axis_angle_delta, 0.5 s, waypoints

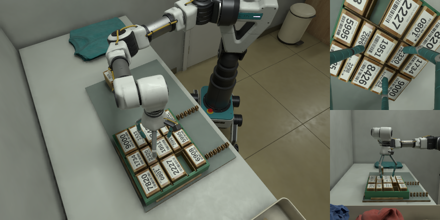R 622 -351 124, 2 -2 -100, 57 -82 3, 91, tips 0 -57 200, 43 25 200, -43 25 200. Base. Camera 999 -275 875, -57 -6 -82, -9 100 -1

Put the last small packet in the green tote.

position: -11.7 -9.0 0.1; rotation: 0.45 0.38 0.81 1.1; gripper: 5.8; thumb: 0.0 2.2 0.0; index: -1.4 -0.8 0.0; middle: 1.4 -0.8 0.0
base: 0.0 0.0 0.0
